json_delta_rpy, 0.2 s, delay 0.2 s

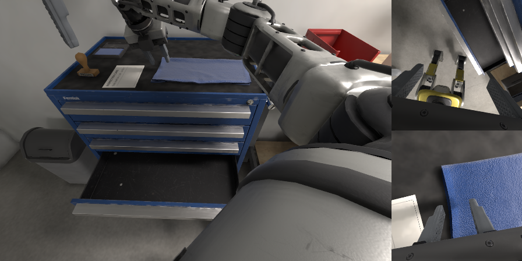R 591 -346 1005, 14 -38 -92, -70 -69 18, 43. L 340 -27 1197, 0 0 -100, 0 -100 0, 110. Camera 98 -54 1260, 49 -46 -74, -68 -73 0

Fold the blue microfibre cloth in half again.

{"right": {"position": {"x": 0.2, "y": -0.5, "z": -8.6}}}
